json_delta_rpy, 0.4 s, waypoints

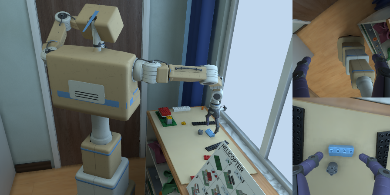R 316 -602 927, 0 0 -100, -80 -60 0, 76, tips 0 -47 146, 0 46 147. L 374 166 1182, 0 0 -100, 0 -100 0, 126, tips 0 75 146, 0 -74 147. Base. Camera -1139 -611 1857, 85 26 -46, 30 -95 3

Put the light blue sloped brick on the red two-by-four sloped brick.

{"right": {"position": {"x": -1.7, "y": 2.6, "z": -34.2}, "rotation": {"roll": 0.1, "pitch": 0.2, "yaw": -0.5}, "thumb": {"thumb_x": 0.0, "thumb_y": 0.4, "thumb_z": 0.5}, "index": {"index_x": 0.0, "index_y": 0.1, "index_z": -0.1}}, "left": {"position": {"x": 0.1, "y": 0.1, "z": -0.1}, "rotation": {"roll": 0.0, "pitch": 0.1, "yaw": 0.0}}}
